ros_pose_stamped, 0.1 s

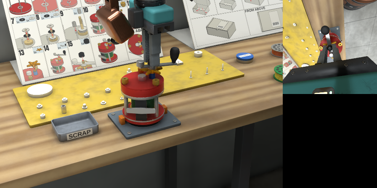R 577 278 148, 0 0 -100, -96 29 0, 17. Base. Camera -62 898 515, 66 -60 -45, -69 -73 -3
pose: {position: {x: 0.5767, y: 0.2783, z: 0.1479}, orientation: {x: -0.595, y: 0.804, z: -0.001, w: 0.001}}
gripper: {position: 0.0171}
base: {forward: 0.0000, left: 0.0000, turn_left: 0.000}

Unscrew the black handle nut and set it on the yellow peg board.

pose: {position: {x: 0.5764, y: 0.2785, z: 0.1485}, orientation: {x: -0.795, y: 0.607, z: 0.000, w: 0.001}}
gripper: {position: 0.0122}
base: {forward: 0.0001, left: 0.0000, turn_left: 0.000}
